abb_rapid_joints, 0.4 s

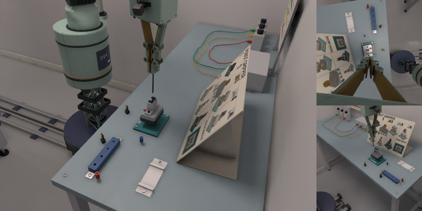R joints 33 29 107 1 44 -108, 627 -386 239, 1 1 -100, -96 27 0, 3. Torso joints 159. Camera 928 -1038 629, -31 73 -61, 91 41 2
MoveAbsJ [33.2,28.8,107.3,1.0,44.0,-108.2], vmax, fine, tool0;
g_MoveTo 3.1;
Set_torso [158.9];

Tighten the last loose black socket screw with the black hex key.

MoveAbsJ [32.7,30.5,108.7,0.7,41.2,-144.5], vmax, fine, tool0;
g_MoveTo 0.0;
